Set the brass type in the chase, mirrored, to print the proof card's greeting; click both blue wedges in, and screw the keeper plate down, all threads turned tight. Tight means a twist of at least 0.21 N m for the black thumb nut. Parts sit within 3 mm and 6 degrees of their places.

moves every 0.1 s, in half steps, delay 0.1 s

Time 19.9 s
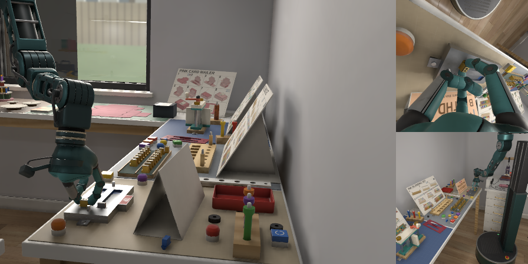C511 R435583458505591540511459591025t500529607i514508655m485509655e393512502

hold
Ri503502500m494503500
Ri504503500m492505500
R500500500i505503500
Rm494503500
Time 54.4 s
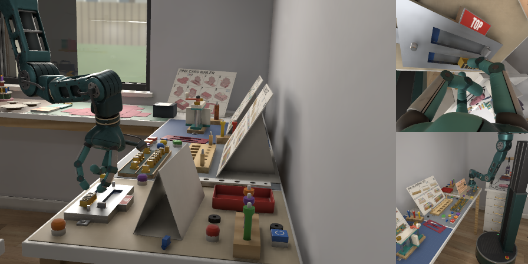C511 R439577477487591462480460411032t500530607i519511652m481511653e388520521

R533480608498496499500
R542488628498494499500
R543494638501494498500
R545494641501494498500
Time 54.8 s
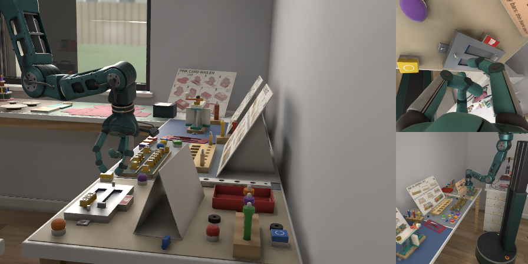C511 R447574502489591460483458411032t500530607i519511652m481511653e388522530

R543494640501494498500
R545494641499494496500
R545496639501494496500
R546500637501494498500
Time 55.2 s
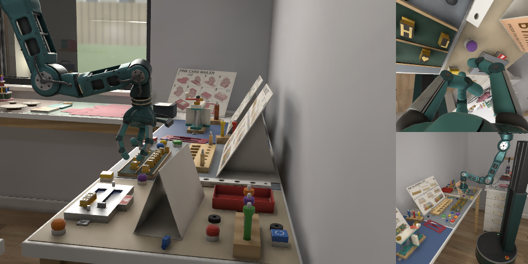C511 R455573531492591458487458410032t500530607i519511652m481511653e392521538

R541502623501496498500
R534506605501496498500
R525512575
R515516545502498499500
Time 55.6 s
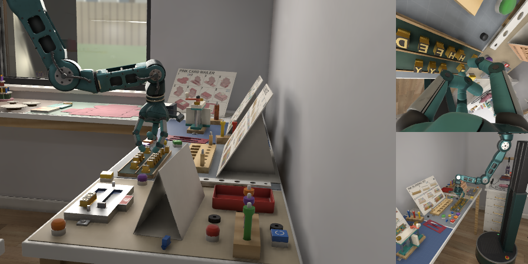C511 R463574552494590457489457410031t500529607i519511652m481511653e400517546

R507518521
R503518505
R502512499
hold
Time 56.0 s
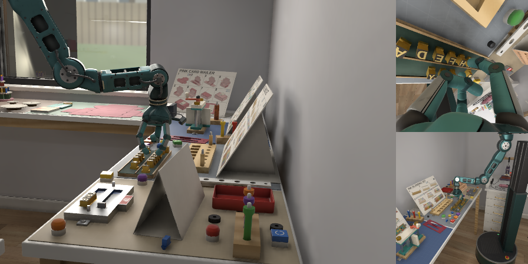C511 R464578555495591458489458410032t500530607i519511652m481511653e401517547

hold
hold
hold
R500510500
R499522502
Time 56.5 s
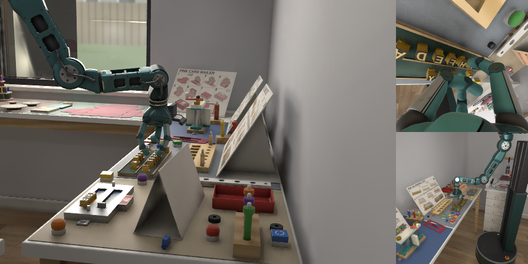C511 R464578555495591458489458410032t500530607i519511652m481511653e401517547

R499524502
R500520500
R500512500
hold
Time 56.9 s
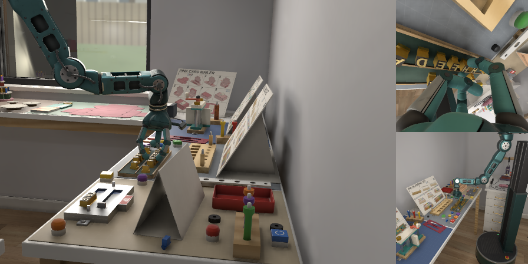C511 R464582555495591458489458410032t500530607i519511652m481511653e401517547

hold
hold
Ri492496500m508495500
hold
Ri493496500m508496500
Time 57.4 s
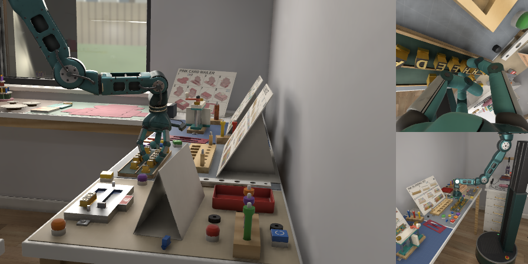C511 R464582555495591458489458410027t500530607i516509653m484509654e401517547

Ri491495499m510494498
Ri490494498m511494497
Ri488493496m513492495
Ri485491493m515491492
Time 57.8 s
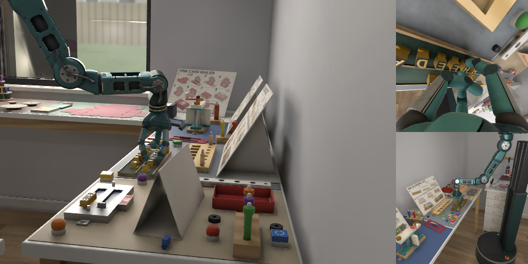C511 R464582555495591458489458410025t500530607i515508655m485508655e401517547

Ri485491492
hold
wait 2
R501486498
R499464496
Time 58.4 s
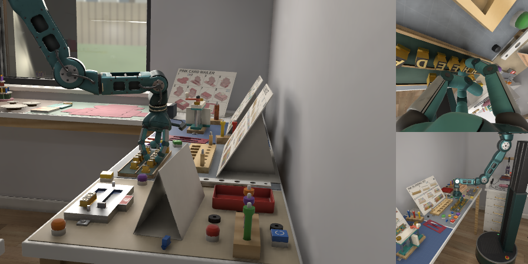C511 R463581555495591458489458410025t500529607i514508655m485508655e401517547

R496446484
R486440467
R476452435
R466470404
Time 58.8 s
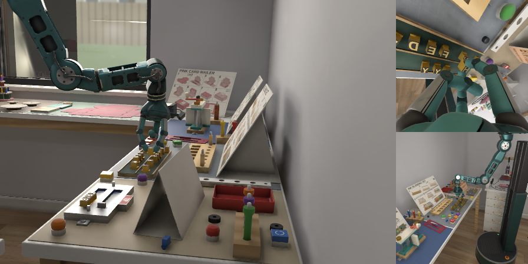C511 R461570548495591459489458410025t500530607i514508655m485508655e398519544

R459486383498500499500
R456494374498498499500
R454498371
R456500372
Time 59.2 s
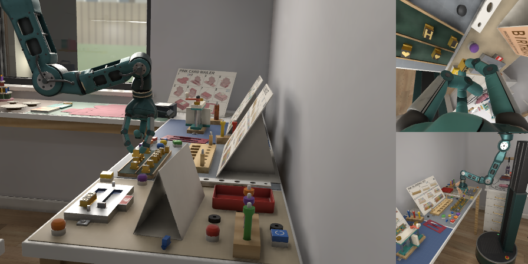C511 R452568523496591459490459410025t500530607i514508655m485508655e388522536

R456502372
R456506372
R456512372500500500500
R458516379
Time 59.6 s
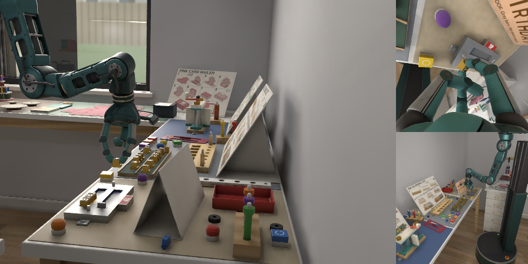C511 R443570497496591459490459409025t500530607i514508655m485508655e384523529

R464518397
R473522418
R485530450
R492534475
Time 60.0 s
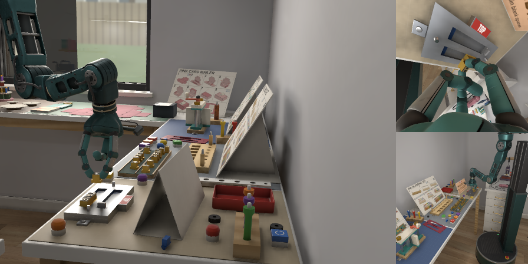C511 R437574480496591460490460409025t500530607i514508655m485508655e383522524

R496530491
R499520498
R500510500
hold
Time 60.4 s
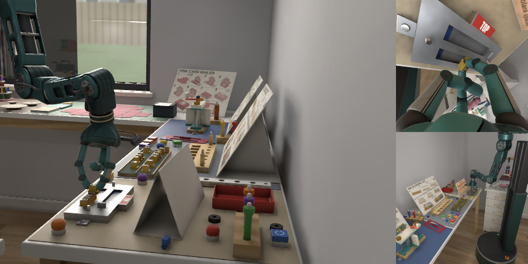C511 R437579479496591459490459409025t500530607i514508655m485508655e383522524

hold
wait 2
R502500499
R505504497
R503506497501502498500
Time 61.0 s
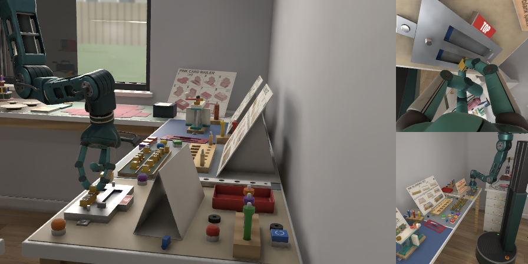C511 R437579478496591459490459409025t500530607i514508655m485508655e383522524

R500506500
R499506502
R499508502
R500508500
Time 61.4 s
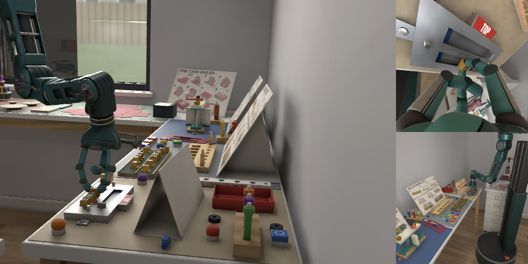C511 R437581478497591459488459409025t500530607i514508655m485508655e383522524

R501508498
R499506496
R499504496
hold
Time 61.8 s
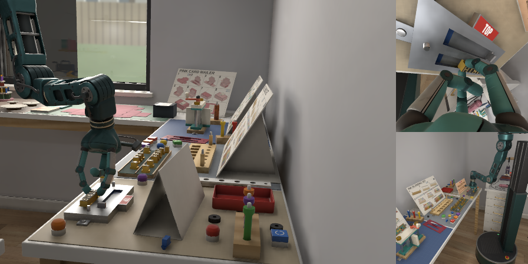C511 R437582478497591459488459409025t500530607i514508655m485508655e383522524

hold
hold
Ri503502500m494503500
R500500500i504503500m492505500
Ri505503500
